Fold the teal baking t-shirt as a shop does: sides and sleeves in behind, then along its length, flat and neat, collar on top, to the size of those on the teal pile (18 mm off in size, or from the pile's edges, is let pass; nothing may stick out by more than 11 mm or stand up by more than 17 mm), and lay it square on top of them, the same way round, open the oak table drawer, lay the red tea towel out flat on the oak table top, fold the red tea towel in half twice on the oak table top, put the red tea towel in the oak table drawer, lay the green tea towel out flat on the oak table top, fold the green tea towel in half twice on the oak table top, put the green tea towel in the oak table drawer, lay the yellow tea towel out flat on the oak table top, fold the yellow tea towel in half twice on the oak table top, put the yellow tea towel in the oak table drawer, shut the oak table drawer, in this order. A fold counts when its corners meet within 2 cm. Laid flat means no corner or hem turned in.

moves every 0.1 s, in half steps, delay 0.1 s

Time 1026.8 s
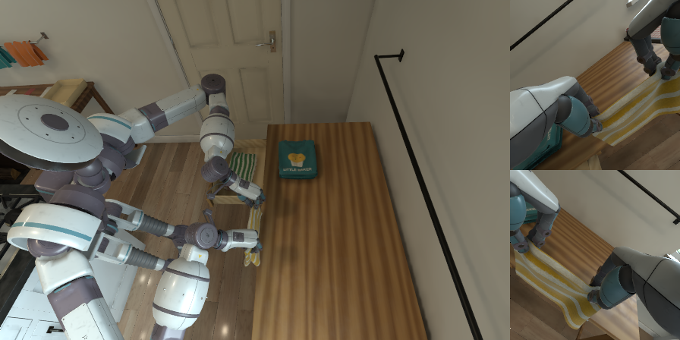C554 R466736329507600500600493503000t523544654i530563655m506562654e395700220 L468739376506600498402506521001t522456655i530435656m506434655e429675498

R506480499500500512500 L506480502502500511500
L504490500
R501496498 L502496501502500501500
hold
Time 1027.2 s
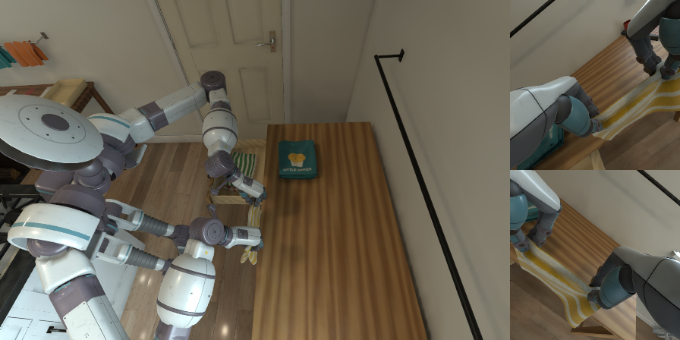C554 R467731329497600500600503503000t523544654i530563655m506562654e399698222 L469734376497600500402497521001t522456655i530435656m506434655e430671496

hold
hold
hold
hold
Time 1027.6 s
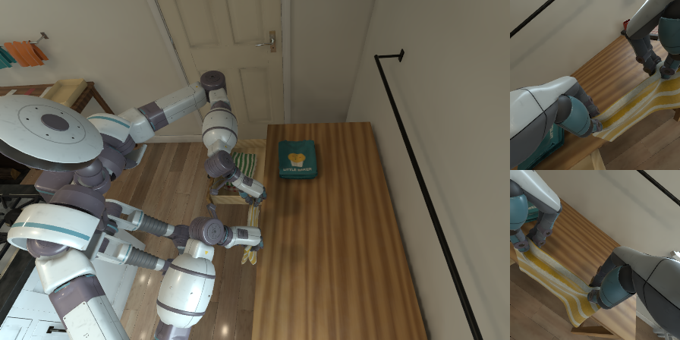C554 R467731329497600500600503503000t523544654i530563655m506562654e399698222 L469734376497600501402497521001t522456655i530435656m506434655e430671496

hold
hold
hold
hold
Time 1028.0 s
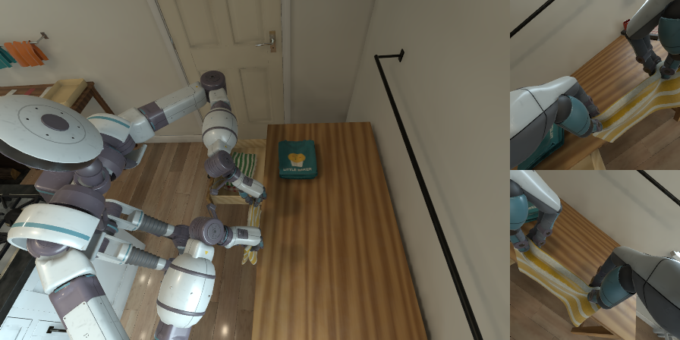C554 R467731329497600500600503503000t523544654i530563655m506562654e399698222 L469734376497600501402497521001t522456655i530435656m506434655e430671496

hold
hold
B500503500
B499506500
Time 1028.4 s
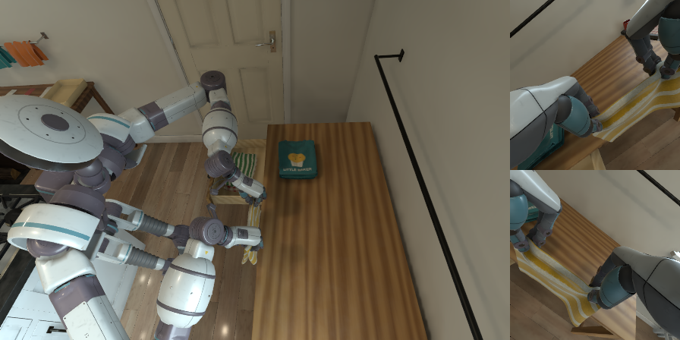C554 R467731329497600500600503503000t523544654i530563655m506562654e399698222 L469734376497600501402497521001t522456655i530435656m506434655e430671497

B498510500
B497514500
B497517500
B497520500
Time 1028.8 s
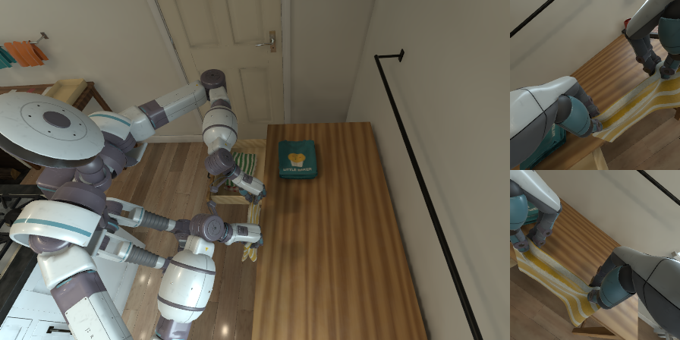C554 R467731332497600500600503503000t523544654i530563655m506562654e398698226 L468734380497600501402497521001t522456655i530435656m506434655e430671500

R501500498499500502500 B496523500
B495526500
B495529500
B495532500
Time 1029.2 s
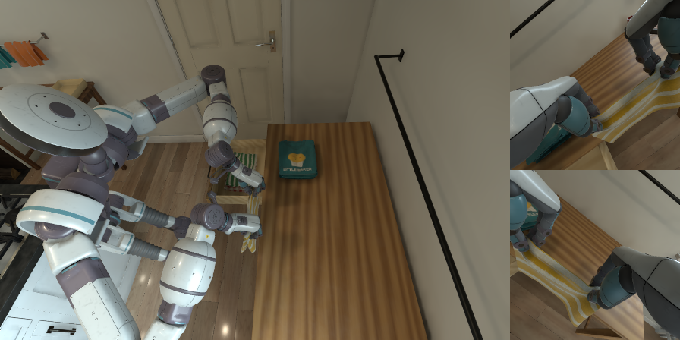C554 R466731342496600500600504503000t523544654i530563655m506562654e398697236 L468734390497600501402497521001t522456655i530435656m506434655e429671510

B494534499
B494535499
B494536500
B494537500
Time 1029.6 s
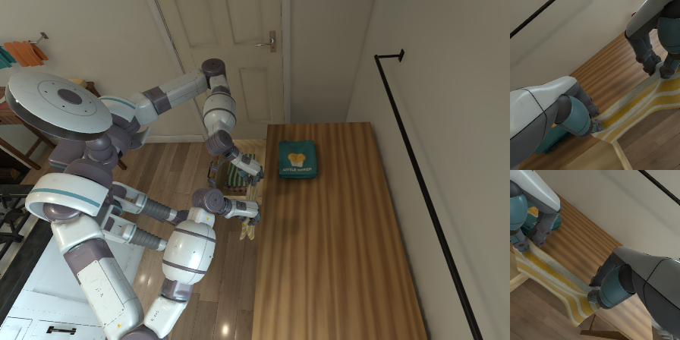C554 R464731359496600500600504503000t523544654i530563655m506562654e396697254 L466734406497600501402497521001t522456655i530435656m506434655e428671529

B493538500
B493539500
B493539500
B493539500
